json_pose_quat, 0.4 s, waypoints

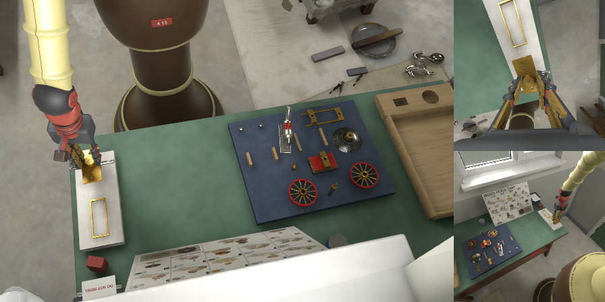R 558 -269 107, 0 0 -100, -29 -96 0, 33. Camera 1151 -96 1126, -46 16 -88, 26 97 4
{"arm": {"position": [0.558, -0.269, 0.107], "rotation": [0.001, -0.989, 0.147, 0.002], "gripper": 0.033}}

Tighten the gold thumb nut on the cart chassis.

{"arm": {"position": [0.558, -0.267, 0.107], "rotation": [0.000, -0.989, 0.145, 0.002]}}
